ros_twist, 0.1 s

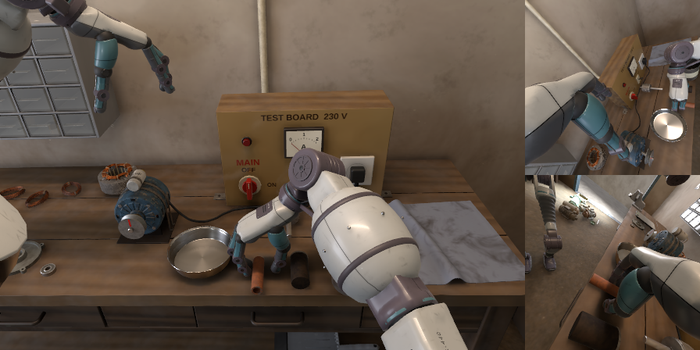R 636 159 823, 0 -1 -100, -71 71 0, 40, tips 21 28 153, 30 88 155, 6 88 154. L 549 407 1178, 0 0 -100, -100 0 0, 119, tips 21 14 152, 30 -130 154, 6 -130 154. Camera 247 -300 1433, 56 63 -53, 73 -68 -4

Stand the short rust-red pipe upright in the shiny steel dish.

right_twist: {linear: {x: 0.002, y: 0.001, z: -0.024}, angular: {x: 0.00, y: 0.00, z: 0.00}}
right_gripper: {position: 0.041}
right_thumb: {thumb_x: 0.000, thumb_y: 0.000, thumb_z: 0.000}
right_index: {index_x: 0.000, index_y: 0.000, index_z: 0.000}
right_middle: {middle_x: 0.000, middle_y: 0.000, middle_z: 0.000}
left_twist: {linear: {x: 0.000, y: 0.000, z: 0.000}, angular: {x: 0.00, y: 0.00, z: 0.00}}
left_gripper: {position: 0.119}
left_thumb: {thumb_x: 0.000, thumb_y: 0.000, thumb_z: 0.000}
left_index: {index_x: 0.000, index_y: 0.000, index_z: 0.000}
left_middle: {middle_x: 0.000, middle_y: 0.000, middle_z: 0.000}
